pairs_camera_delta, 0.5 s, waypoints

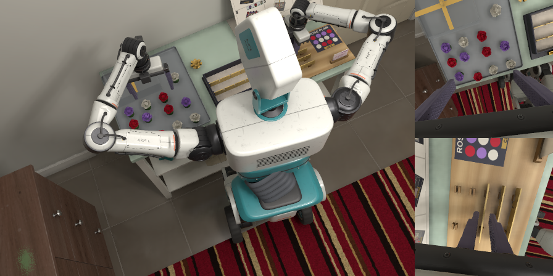R 375 -385 1643, 10 39 92, 39 83 -40, 22. L -201 -178 1400, 11 39 92, 96 -26 0, 128. Base. Camera 1461, -11 -39 -92

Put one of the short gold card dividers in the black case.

R: position x=-7 y=+7 z=+7 rotation rx=+0.2 ry=+0.2 rz=+0.5 | L: position x=+0 y=+0 z=+0 | base forward=+0 left=+0 turn_left=+0.0
